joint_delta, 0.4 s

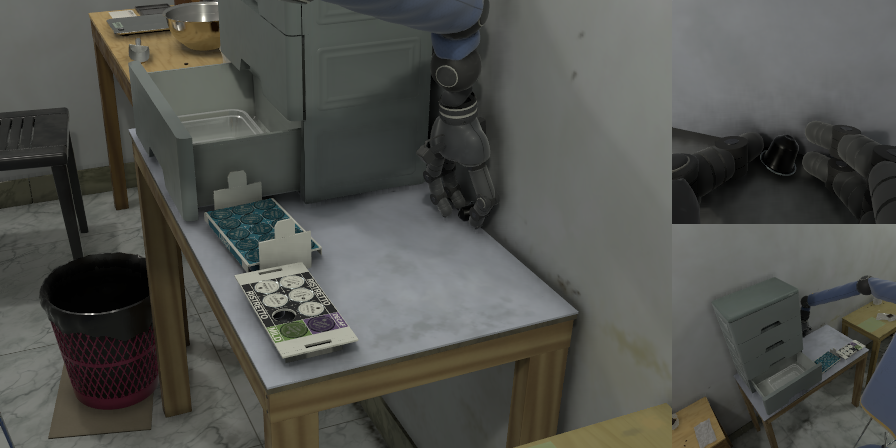R joints 78 24 -102 60 -59 -4 27, 986 -189 10, 17 7 -98, -16 99 5, 36, tips 0 -30 177, 15 28 178, -15 29 178. Torso joints 787. Base. Camera 224 -1342 695, 37 81 -46, 91 -42 0

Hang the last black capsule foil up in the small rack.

R500502500503500499500486t500508500i500492500m500493500 B500500500
